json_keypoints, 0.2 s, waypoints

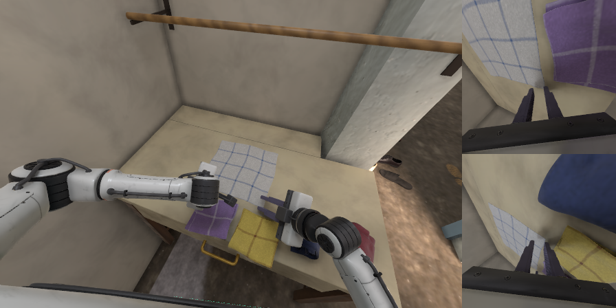R 415 -75 812, 56 44 -70, -83 22 -51, 26. L 480 159 811, 56 29 -78, -83 23 -51, 26. Base. Head 6 49. Camera 148 8 1357, 66 7 -75, 10 -100 0
{"right": {"points": [348.0, -128.4, 896.4, 433.7, -80.5, 823.8, 395.8, -70.3, 800.2]}, "left": {"points": [412.5, 124.2, 904.7, 460.8, 163.8, 799.7, 498.7, 153.5, 823.2]}, "base": [0.0, 0.0, 0.000], "head": [0.099, 0.850]}

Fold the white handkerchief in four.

{"right": {"points": [349.3, -118.0, 924.6, 430.4, -76.5, 842.8, 388.2, -65.3, 821.2]}, "left": {"points": [415.3, 132.0, 931.3, 453.1, 168.8, 820.7, 495.4, 157.4, 842.2]}}
